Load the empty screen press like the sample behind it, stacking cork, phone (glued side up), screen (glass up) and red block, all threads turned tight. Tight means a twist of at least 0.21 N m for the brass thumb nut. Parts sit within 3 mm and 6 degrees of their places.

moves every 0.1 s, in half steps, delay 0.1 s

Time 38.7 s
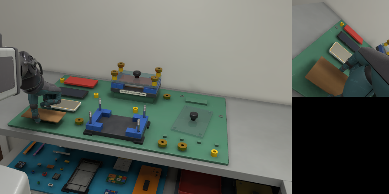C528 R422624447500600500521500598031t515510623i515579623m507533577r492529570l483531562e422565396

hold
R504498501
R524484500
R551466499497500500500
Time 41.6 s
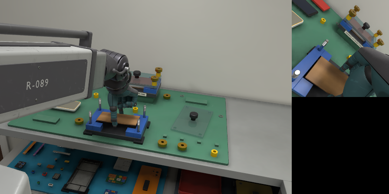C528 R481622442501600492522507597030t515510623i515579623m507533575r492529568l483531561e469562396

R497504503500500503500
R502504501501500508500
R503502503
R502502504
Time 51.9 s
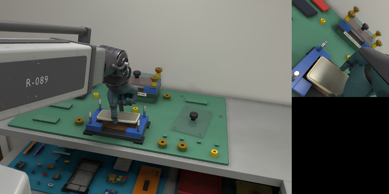C528 R481620442502599490522509597029t514512622i515580623m507532570r492529564l483531556e469560396

R499510502
R499506502
R496504502
R499504502500500503500
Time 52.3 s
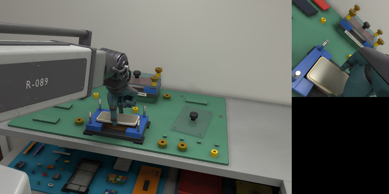C528 R481621442501600491522509597029t514512622i515580623m507532570r492529564l483531556e469561396

R502504501502500507500
R503502503
R502502504
R500502503506502500500
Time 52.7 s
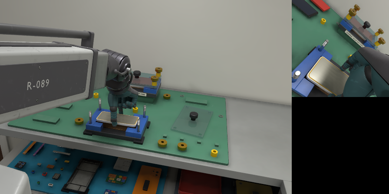C528 R481622442498600491522509597029t514512622i515580623m507532570r492529564l483531556e470562396

R500504500514502499500
R500506497513500498500t502510499i502488500
R501510498
R500512500
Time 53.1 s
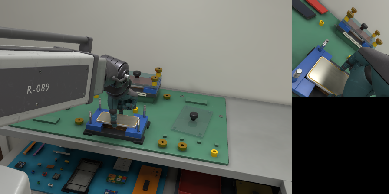C528 R481623442499600498523502597029t514512622i515580623m507532570r492529564l483531556e470564393

R500512503
hold
hold
R500500500
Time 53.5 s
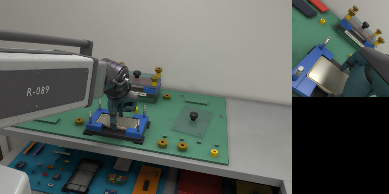C528 R481625442499600498523502597029t515512622i516580623m507532570r492529564l483531556e470566393

hold
Rt500509499i500490500
Rt500503500i500496500r500500499
R500502503t500499500i501500500r500500499
Ri500501500r499500500
R500500500t500499500i500501500r499500500
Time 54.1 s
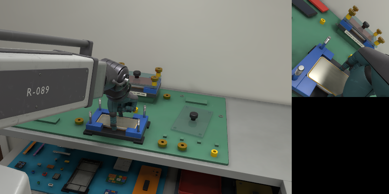C528 R481625442499600498523502597031t515511622i516581623m507532570r492529564l483531556e470566393

Ri500501500r500500499
Rt500497500i500502500r500500499
Rt500495500i500505500m500500505r500500503l500500502
R499496504m499502509l500500505
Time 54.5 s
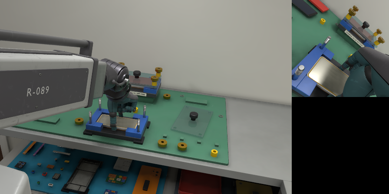C528 R481625442499600499523502597033t515509622i516583623m507532570r492529565l483531557e470566393

R488476516t500498499i499504499m499502509r499502509l500501510
R474452533m499503509l500501506
R453434557t500501500m500502507r500501505
R435428579m500501503r500501503l500500502
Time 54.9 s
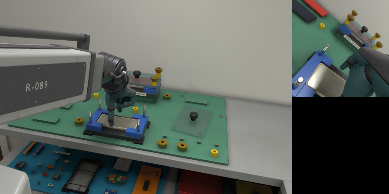C528 R478620445499600498523502597041t515505622i515588622m506535580r491530573l483531564e468562396

R422442597503500500500m500501503r500501503l500500503
R414466606r500501503l500501506
R412496609m500501502
R411520606500498500500m500500502
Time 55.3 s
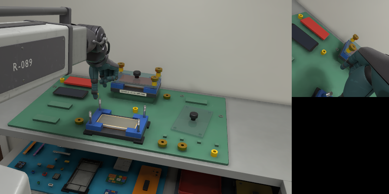C528 R462608464500600499523501597041t515506622i515589622m506536585r492531577l482531568e455553413

R417530600
R427532591503498500500
R442530574
R453528557
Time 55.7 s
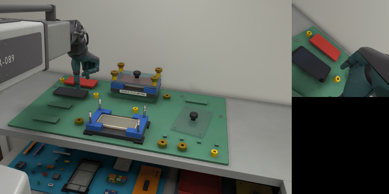C528 R445613485500600499522501598041t515506622i515589622m506536586r492531579l482532570e441557433

R467524538
R483520523
hold
R500504503
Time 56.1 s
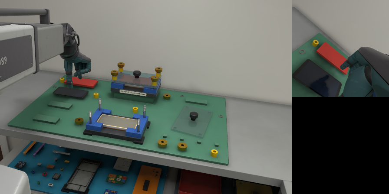C528 R437618494500600500521500598041t515506622i515589622m506536587r492531579l482532570e435562442

hold
hold
R489516501
R478532504
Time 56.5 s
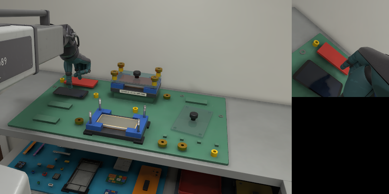C528 R437618494500600500521500598041t515506622i515589622m506536587r492531579l482532570e435562442

R476540506
R483540504
R489534501
R494524500
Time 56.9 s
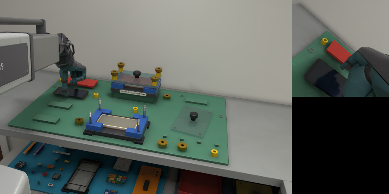C528 R432627495500600500521500598041t515506622i515589622m506536587r492531579l482532570e431569443

R500512500
hold
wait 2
Rt500502500i500497501
Rt500504500i500495501
